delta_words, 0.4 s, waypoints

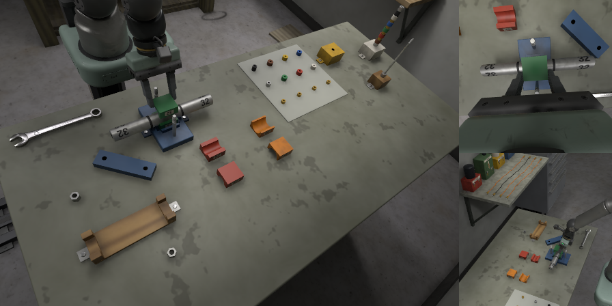R -81 536 489, 17 95 -25, -83 0 -56, 50. Camera 631, 14 83 54, 99 -17 0

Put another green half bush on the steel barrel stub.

R down 16 near 1 close 10
